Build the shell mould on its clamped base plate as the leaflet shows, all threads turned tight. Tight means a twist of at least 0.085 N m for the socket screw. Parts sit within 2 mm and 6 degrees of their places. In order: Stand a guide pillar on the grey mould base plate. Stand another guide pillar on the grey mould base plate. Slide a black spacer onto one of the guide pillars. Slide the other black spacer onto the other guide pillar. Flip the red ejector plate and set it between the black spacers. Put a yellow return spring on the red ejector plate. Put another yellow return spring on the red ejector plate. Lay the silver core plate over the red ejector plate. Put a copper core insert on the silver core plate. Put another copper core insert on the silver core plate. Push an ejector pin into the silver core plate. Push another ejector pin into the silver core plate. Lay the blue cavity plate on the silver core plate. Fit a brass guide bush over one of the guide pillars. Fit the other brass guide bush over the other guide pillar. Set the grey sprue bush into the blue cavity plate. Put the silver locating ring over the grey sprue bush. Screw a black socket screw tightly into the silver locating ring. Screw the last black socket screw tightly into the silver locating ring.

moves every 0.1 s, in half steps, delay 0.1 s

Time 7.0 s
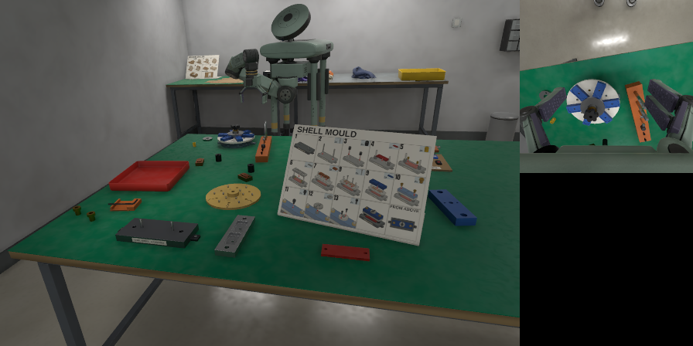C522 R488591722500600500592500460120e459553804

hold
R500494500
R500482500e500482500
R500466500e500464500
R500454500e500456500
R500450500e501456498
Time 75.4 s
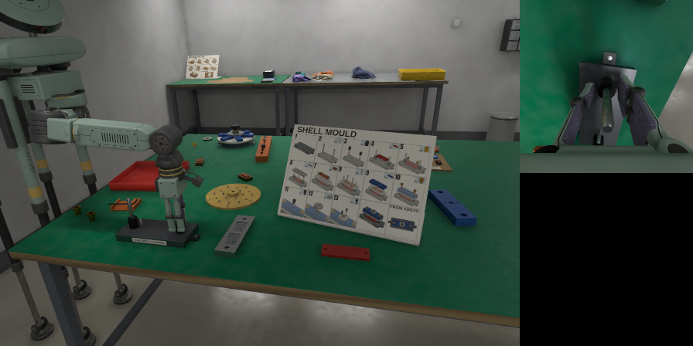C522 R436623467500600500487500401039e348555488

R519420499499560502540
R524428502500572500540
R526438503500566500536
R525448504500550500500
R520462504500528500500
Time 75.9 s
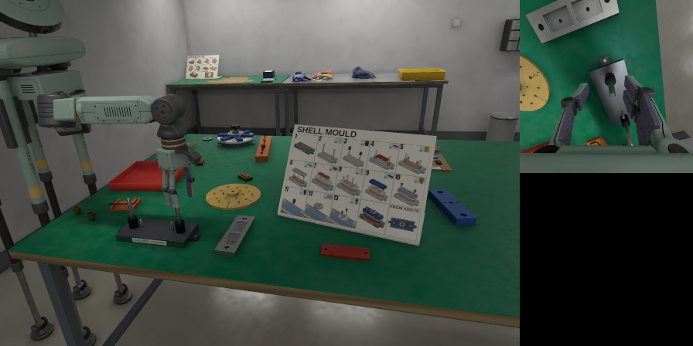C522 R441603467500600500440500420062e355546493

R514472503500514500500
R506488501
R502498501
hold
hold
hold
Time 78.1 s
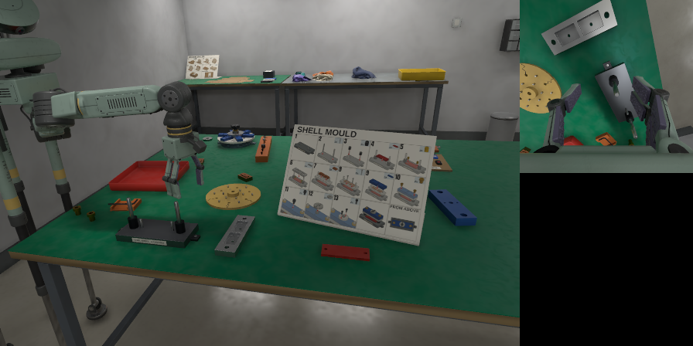C522 R445597466500600500439500421082e357544483

B491463524
B490462525
B490461527
B490459528
B490458528
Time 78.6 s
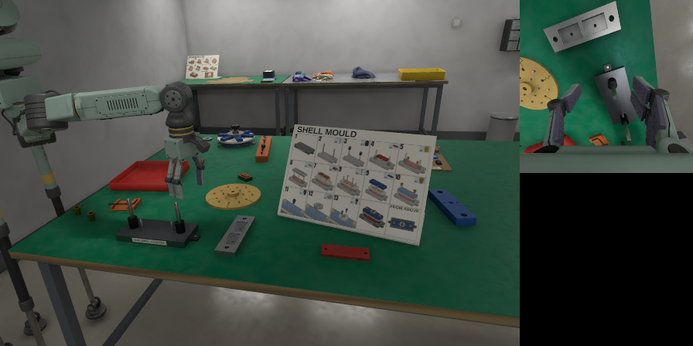C522 R447597465500600500447500415082e357544474

B490458528
B489456530
B489455530
B489455530
B489455530
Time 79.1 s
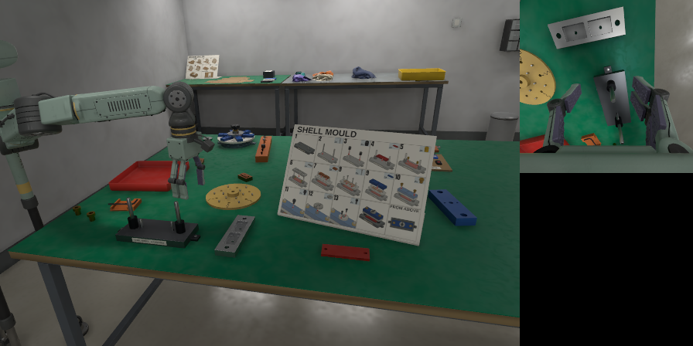C522 R448597465500600500456500410082e358544463

B489453531
B489454531
B489453532
B489453531
B489454531
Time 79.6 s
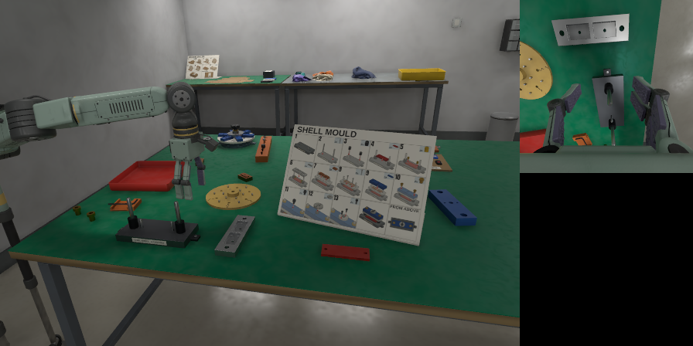C522 R450597464500600500467500406082e361544452

B489455530
B489455530
B489457529
B489457529
B489458528
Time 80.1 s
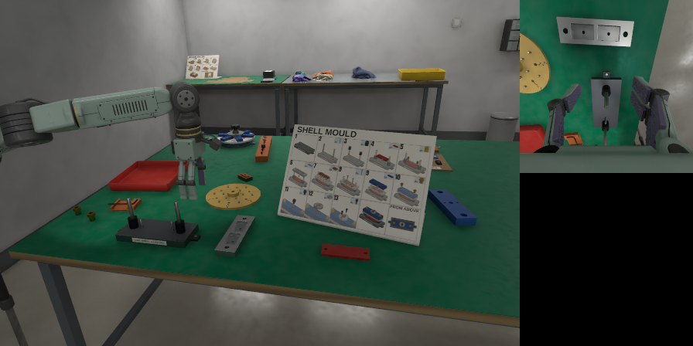C522 R452597463500600500478500402082e365544441

B490458528
B490459527
B491461526
B491462526
B491464525
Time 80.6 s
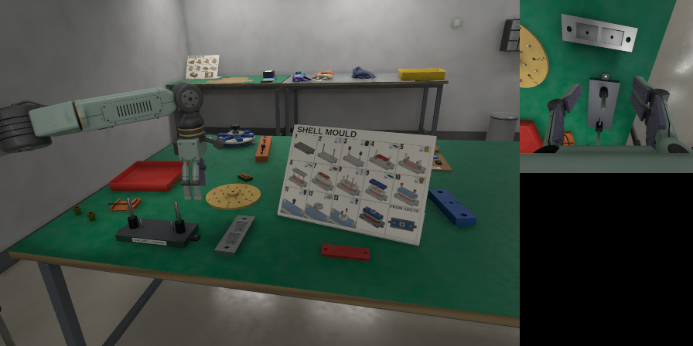C522 R453597463500600500489500401082e369544432

B491466523
B491467522
B492469520
B493471519
B494473518
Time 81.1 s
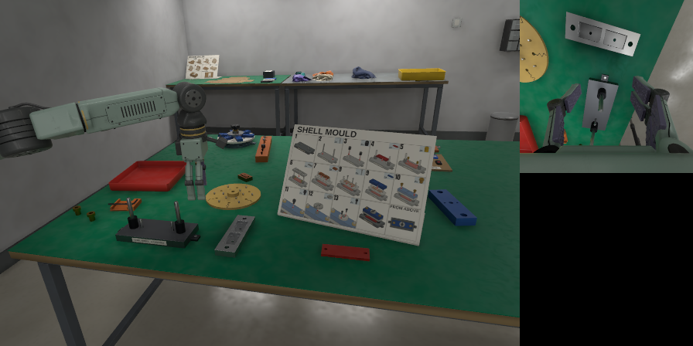C522 R455597463500600500497500400082e373544424

B494475517
B494478515
B494480514
B495482512
B496484511
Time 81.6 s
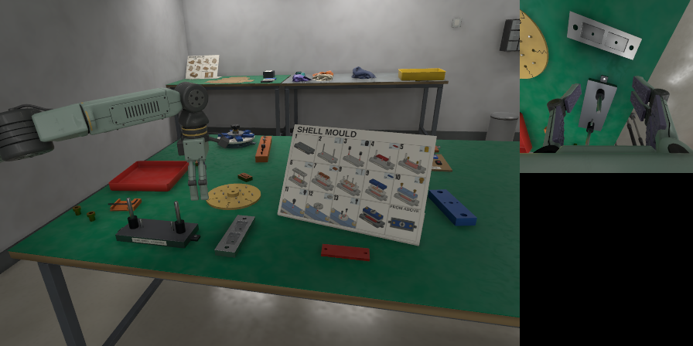C522 R456597463500600500504500400082e377544419

B497486509
B497488508
B497491506
B498495504
B499497502
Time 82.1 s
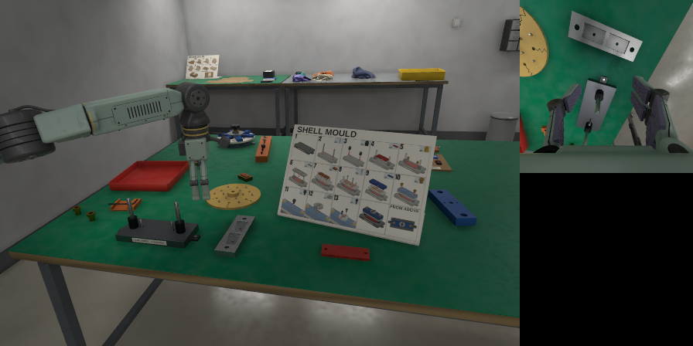C522 R456597463500600500507500400082e379544417

B501498501
B503496500
B507492500
B511486500
B515481500
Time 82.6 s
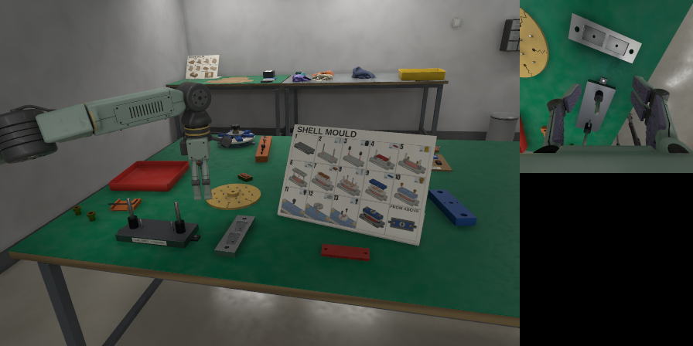C522 R458597462500600500507500400082e381544416

B519476500
B523471500
B526467500
B529465500
B531462500
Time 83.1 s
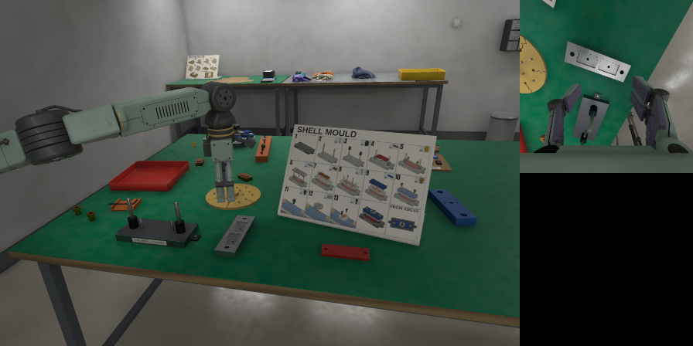C522 R475597457500600500507500400082e398544411

B533460500
B534458500
B534457500
B534457500
B533459500
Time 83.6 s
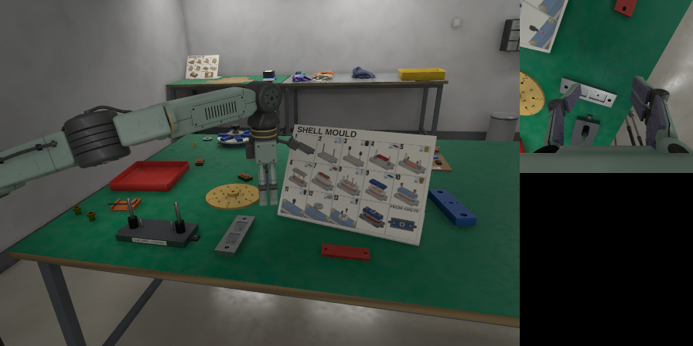C522 R503597450500600500507500400082e426544404

B532461500
B531462501
B528465500
B526467500
B523472500
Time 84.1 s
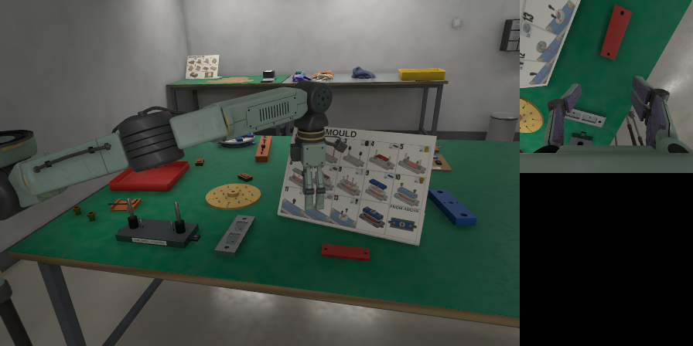C522 R529597443500600500507500400082e452544396

B520476500
B515481500
B511486500
B507491500
B504496500
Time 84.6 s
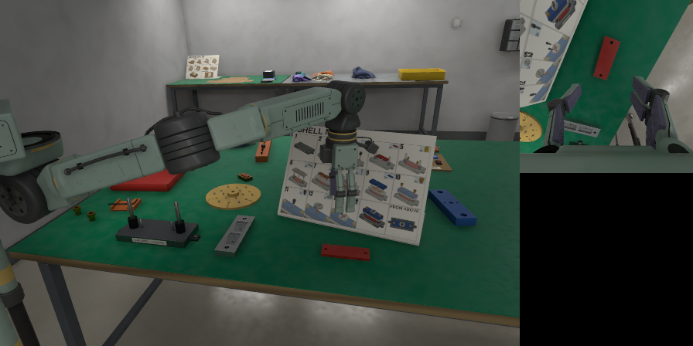C522 R544597438500600500507500400082e467544392

hold
hold
hold
hold
R502514501500504500500
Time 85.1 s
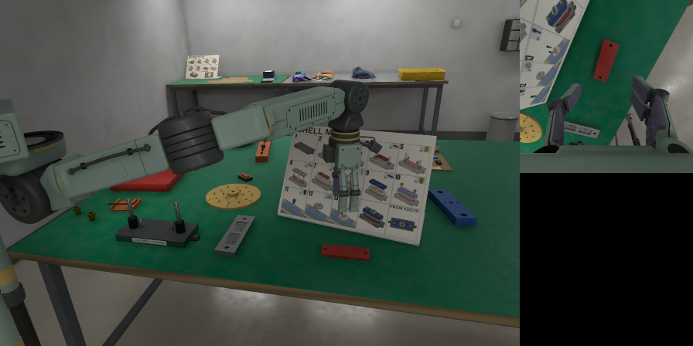C522 R545597438500600500507500400082e468544392

R504530502500508500500
R508552502500518500500
R512564504500530500500
R512570504500534500500
R511564501500530500500
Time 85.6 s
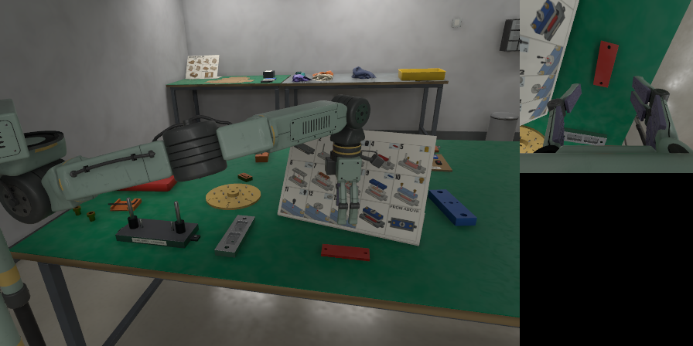C522 R547607438499600500493500400082e470548392

R508552502500522500500
R505542503500516500500
R504534502
R504522500
R503510499
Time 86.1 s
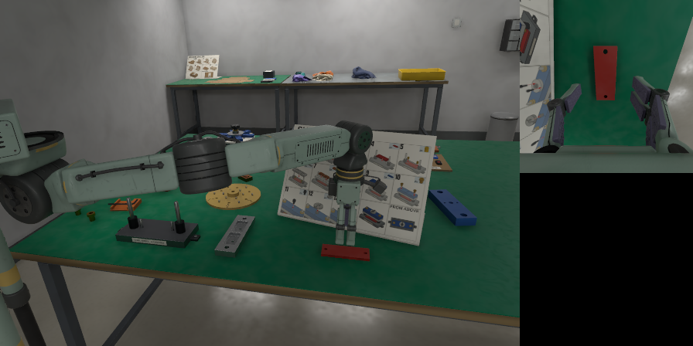C522 R549621439499600500475500403082e472555394

hold
R500500500
hold
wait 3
R500510500501500498480
R500524500
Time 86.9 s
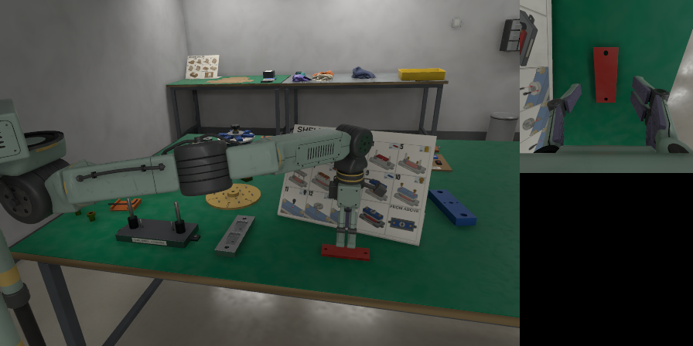C522 R549622439499600500475500403082e472556394

R502538501
R502544501
R500540500498500499500
R500530500
R500516500
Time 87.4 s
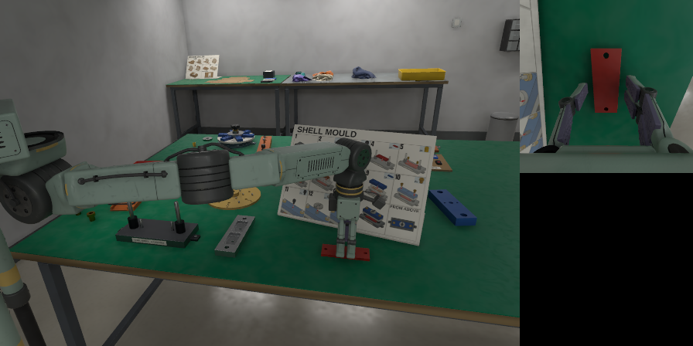C522 R550632439500600500475500403062e472560393

R500508500
hold
hold
R500500500500500500460
R502500501500500500460
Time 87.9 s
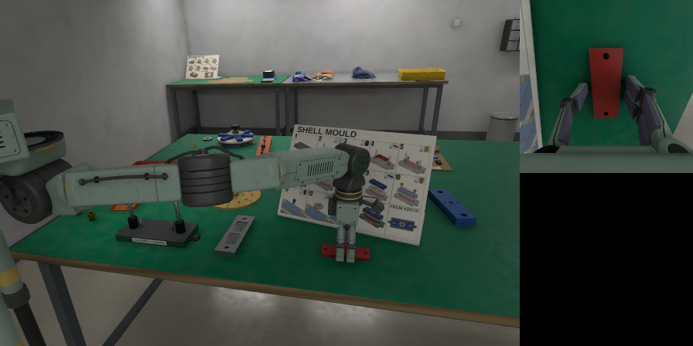C522 R550634439500600500475500403062e472561393

R502500501500500500460
R500500500500500500460
R498500499500500500460
R500500500500500500490
R500500500500500500490
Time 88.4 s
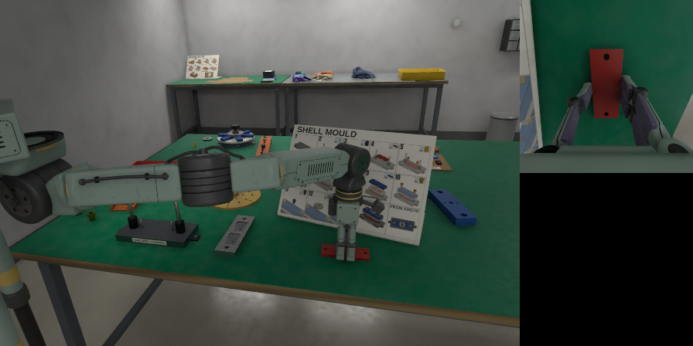C522 R550634439500600500475500403045e472561393

R500500500500500500490
hold
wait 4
R500482500
R495462502
R471444507
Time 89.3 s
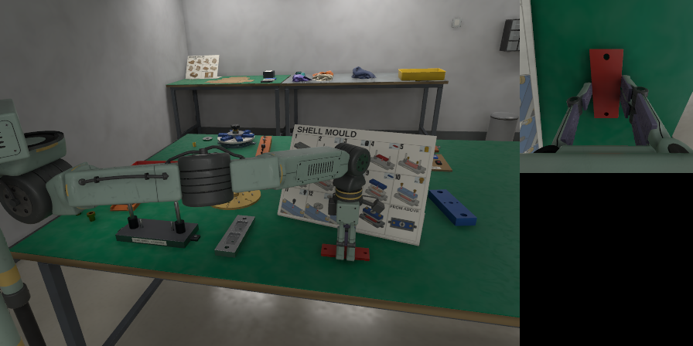C522 R550633439500600500475500403045e472561393

R442436514
R413442522
R389452529
R377462531
R374466532
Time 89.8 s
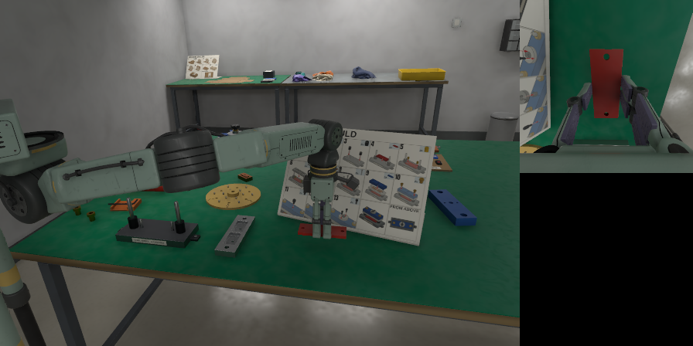C522 R532618444502600499475500403045e467547381

R374470532e475476462
R374470532e481494463
R373470534e489510469
R373470534e490498481
R374472532499502502500e498508490
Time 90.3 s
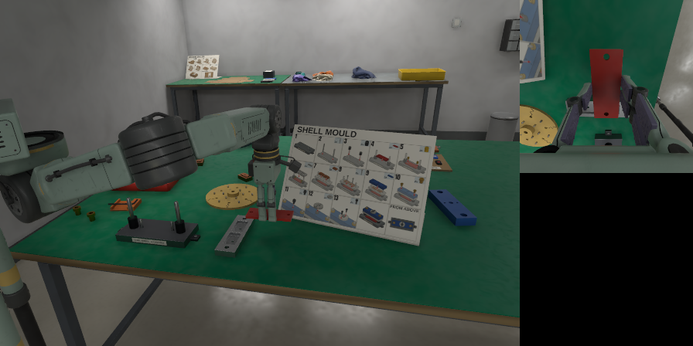C522 R498610453501600500475500403045e460541371

R372472531e503508499
R376474533
R370474535e508494523
R372478536e520508531
R370484535e519496544
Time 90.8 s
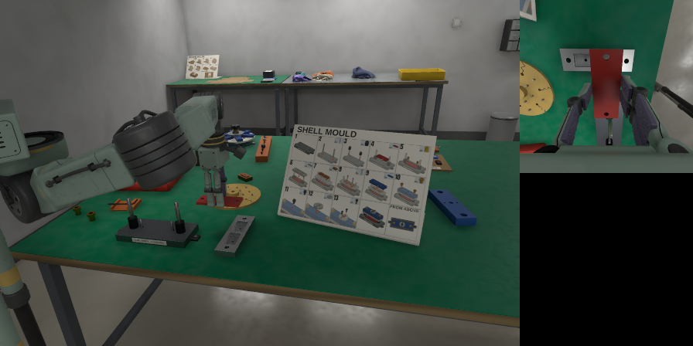C522 R464602462502600499474500404045e460540372

R378492532e516484554
R386498530e525506563
R400500526e526512566
R414500524e516494563
R430500521502500501500e506484557
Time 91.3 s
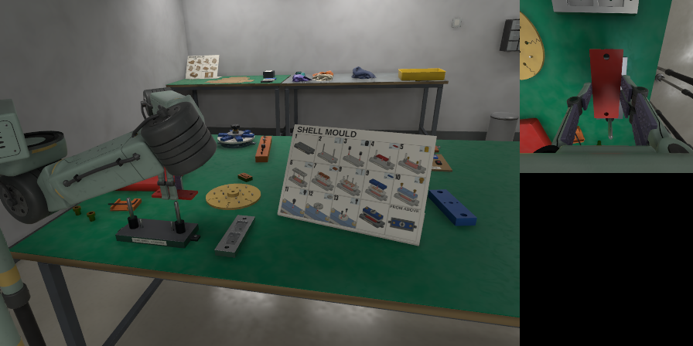C522 R433600470502600499474499403045e466539387

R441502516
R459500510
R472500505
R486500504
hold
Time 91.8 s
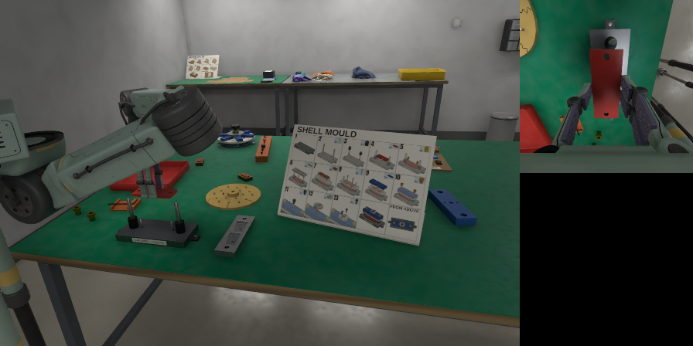C522 R419601474501600500474500404045e467535398

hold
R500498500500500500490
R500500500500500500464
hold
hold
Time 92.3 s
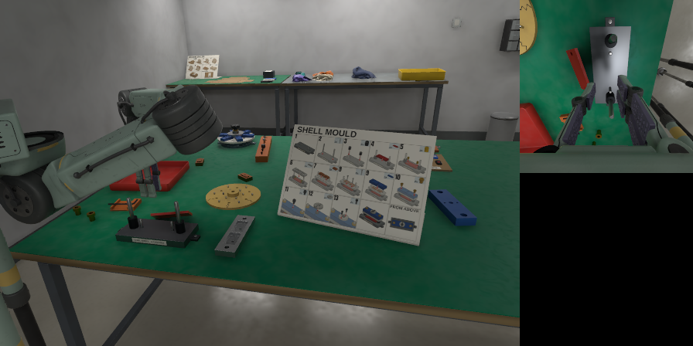C522 R418601474501600500474500403035e467535399

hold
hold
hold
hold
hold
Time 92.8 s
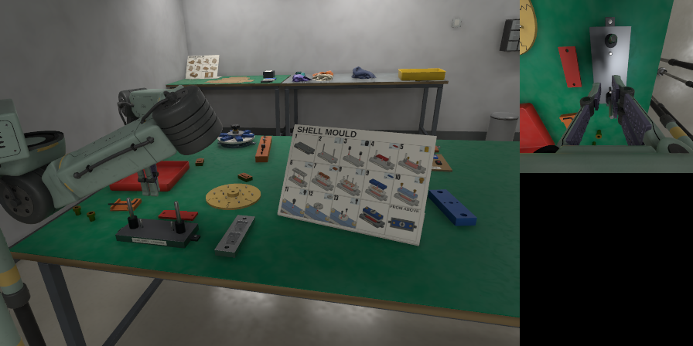C522 R418601474501600500474500403013e467535399

R504512514500500500540
R510526532500500500540
R515542553500498500540
R520554565502496501540
R520558568502494501540
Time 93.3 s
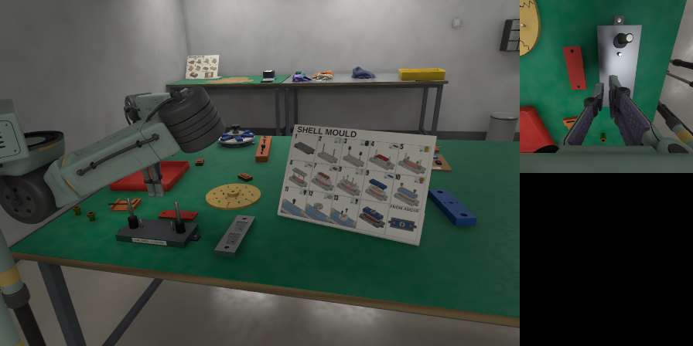C522 R420606481501600499474500403012e468537405

R520554565502496501540
R515546556502498501540
R513538543501498498540
R510528532501498498534
R507518522
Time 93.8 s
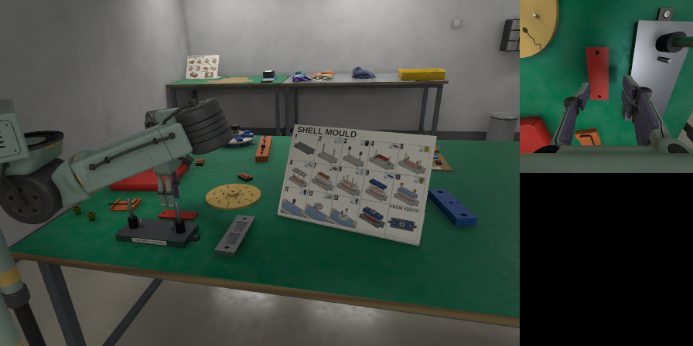C522 R425620496500600499477499403057e470544420

R503508511
hold
hold
hold
hold
hold
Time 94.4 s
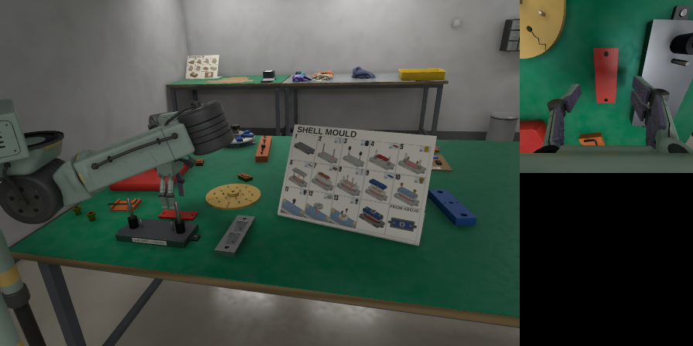C522 R426622499500600500478500402082e470545422

hold
R500510500502500501480e504512497
R500524500e504518500
R500538500e504520505
R499542502e504524509
R500538500
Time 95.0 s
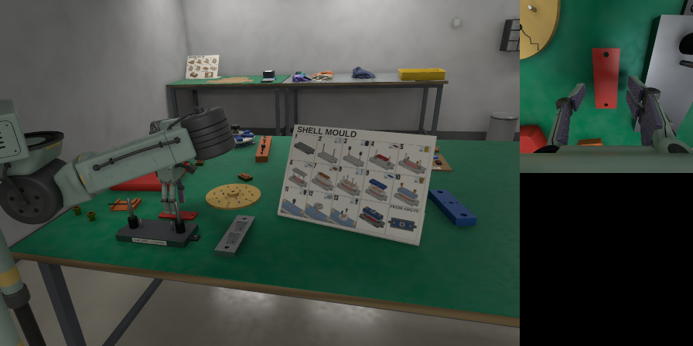C522 R426628499500600500478500402063e471548423

R500530500
R500518500
R500508500
R500502500
hold
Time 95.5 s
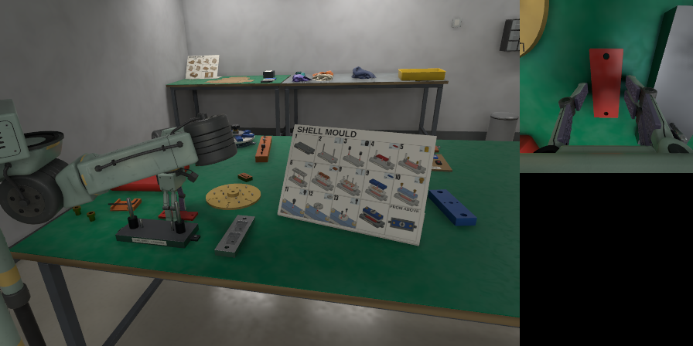C522 R426634500500600501478501402062e472552424

R500500500500500500460
R500500500500500500460
R500500500500500500460
R500500500500500500460
R500500500500500500460
R500500500500500500490
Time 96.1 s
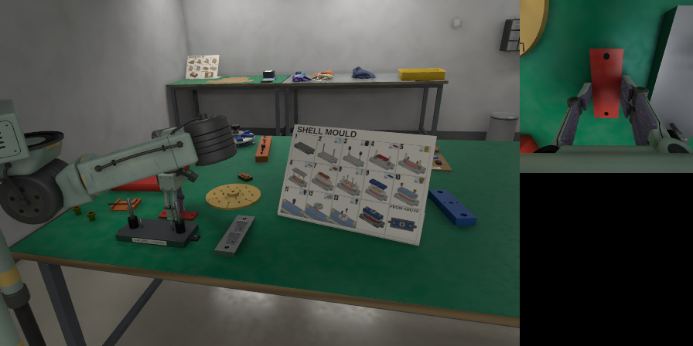C522 R426634500500600501478501402045e472552424

R500500500500500500490
R500500500500500500490
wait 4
R500484500
R500466500
R497444494
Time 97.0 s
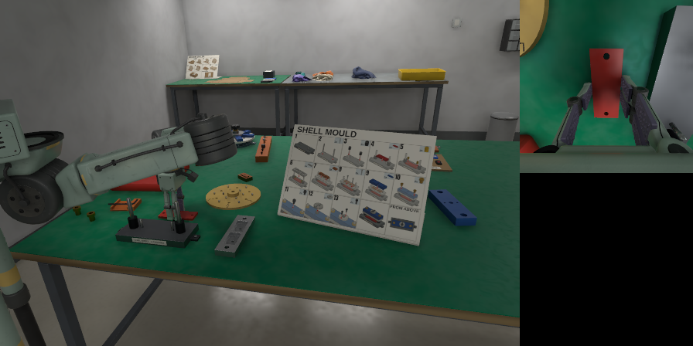C522 R426633500500600501478501402045e472551424

R495428484
R492414468498502499500
R488410455498504499500
R484414449e492464448
R484428446e504504454
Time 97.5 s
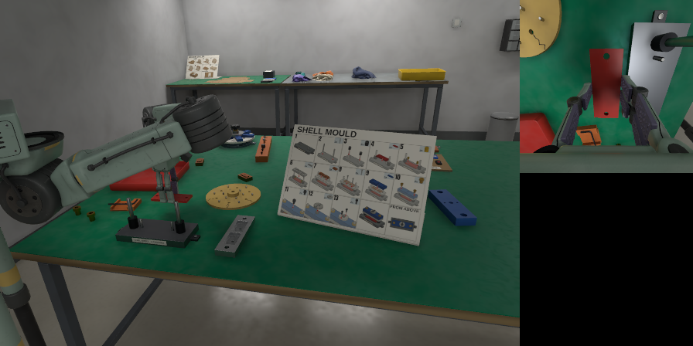C522 R424613493501600501476501403045e469540416

R485446444498502499500e507516458
R485462444498504499500e499502459
R484482450e496494461
R486496458
R490504468
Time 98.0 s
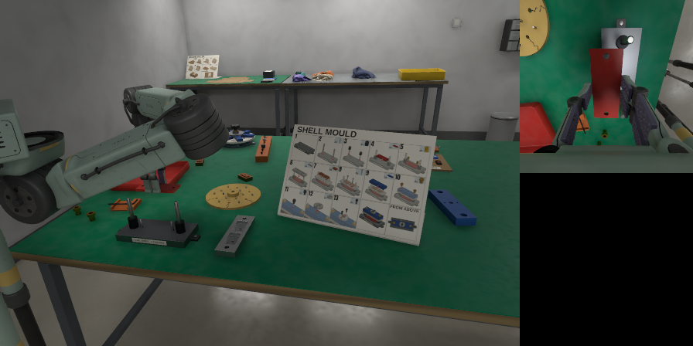C522 R420600479502600501475501403045e469540403

R493502478
R497502489
hold
R500500500
hold
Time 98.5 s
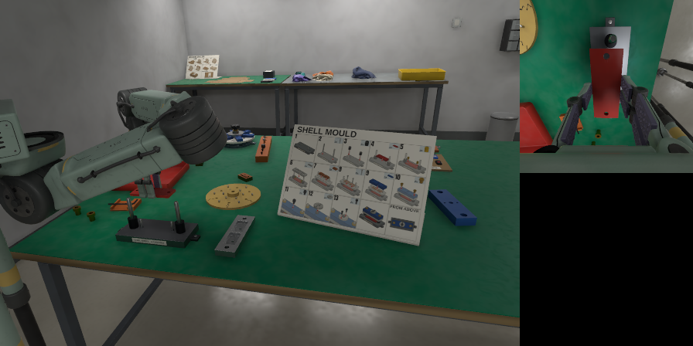C522 R418600474501600500474500403045e469540399

hold
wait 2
R486500506500494500500
R468500513500482500500
R448498520500462500500
R434498526500442500500
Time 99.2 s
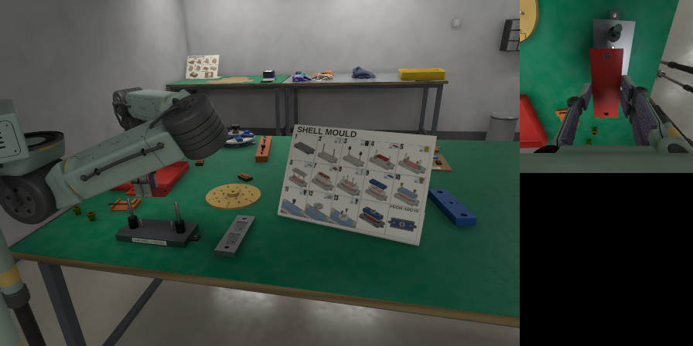C522 R413600476501600500484500401045e469539403

R428500525500424500500e505516593
R427500522500412500500e500524598
R430500517501410503500e493526589
R430498517499406502500e489526592
R432498516500406500500e480524592
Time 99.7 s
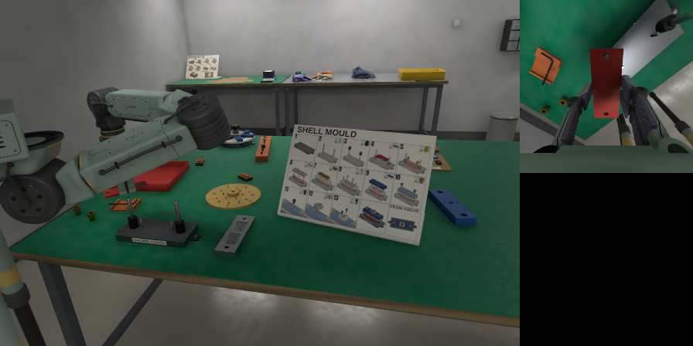C522 R394600482501600501558500418045e469543428

R431500515502408501500e471522591
R424500514502410501500e466520593
R423500513500416500500e457512593
R425500512500432500500e452510585
R432500513499452502500
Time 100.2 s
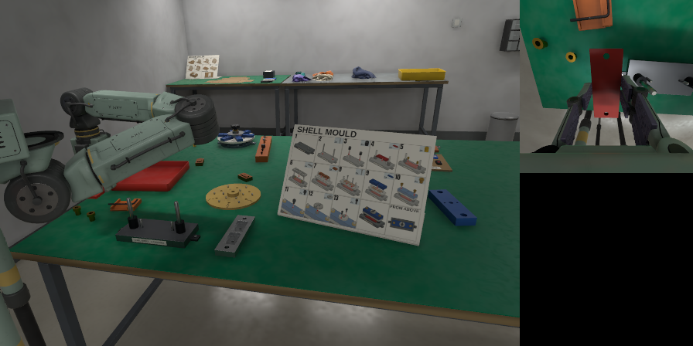C522 R374600486501600501599500488045e460548454

R445500509499474502500
R462500507500492500500
R480500503
hold
hold
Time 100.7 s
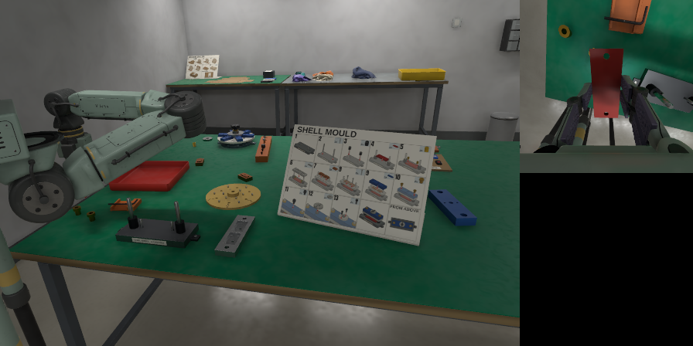C522 R363601488500600501600500505045e451547467

hold
hold
B497502496
B492506489
B487511480
B481515473
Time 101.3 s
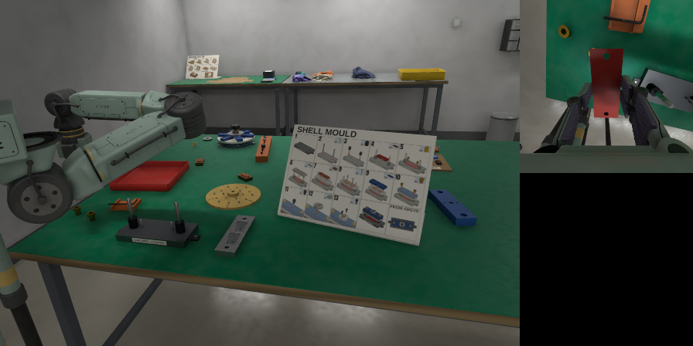C522 R363601488500600501600500503045e450548465

B476519466
B471523458
B468527451
B464531445
B460534440
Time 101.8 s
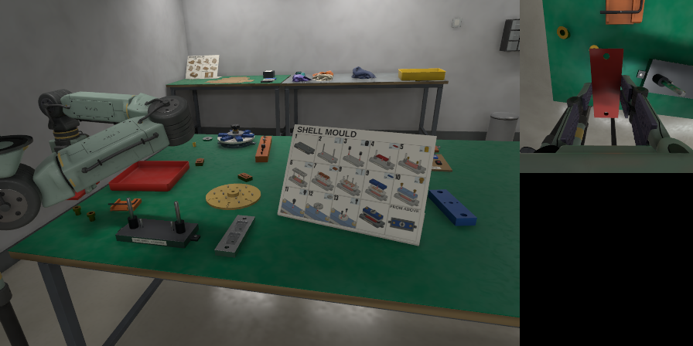C522 R361600485500600501599500489045e444548450

B456538434
B453540430
B452542427
B450544423
B449545422
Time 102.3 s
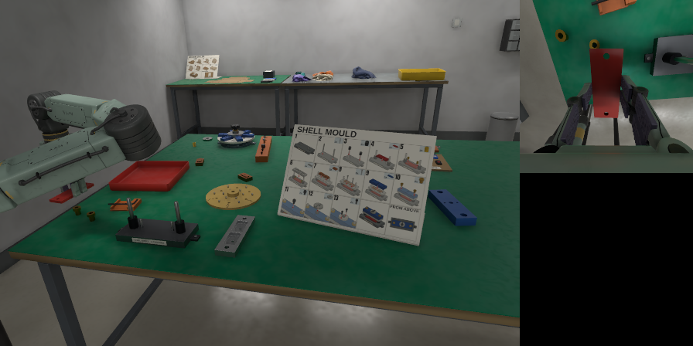C522 R355601480500600501593500464045e427548426

B449545422
B449545421
B448546420
B448546420
B450544424
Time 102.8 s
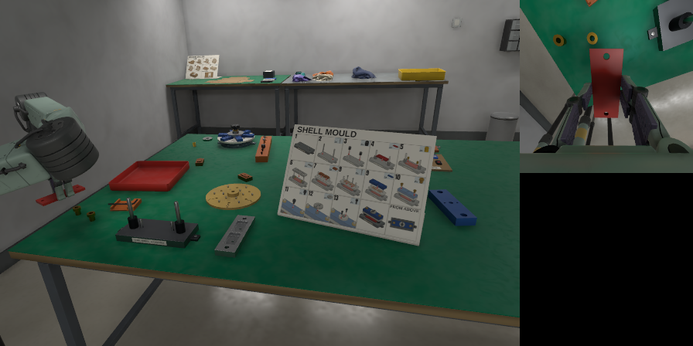C522 R348601477501600501578500438045e401548404

B452541428
B455539431
B457537434
B460534441
B464530447
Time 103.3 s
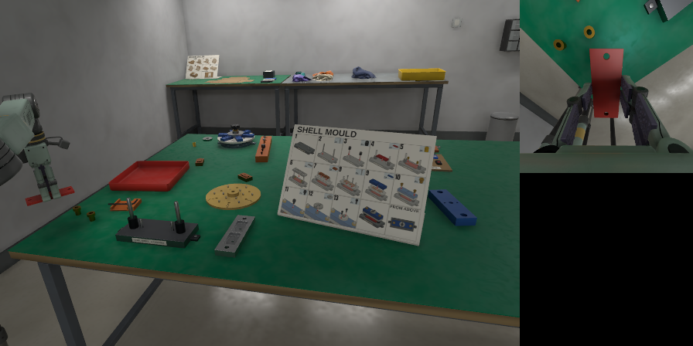C522 R341600477501600501559500419045e372548392

B468527451
B472523458
B476519465
B481515473
B487510481
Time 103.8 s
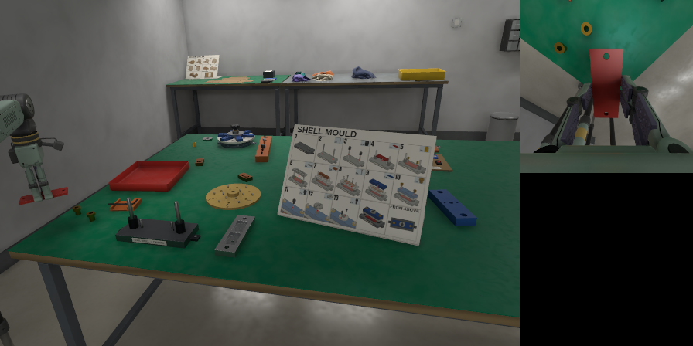C522 R337601477501600500544500410045e352548389

B492506488
hold
B499502500
B499505501
B498508500
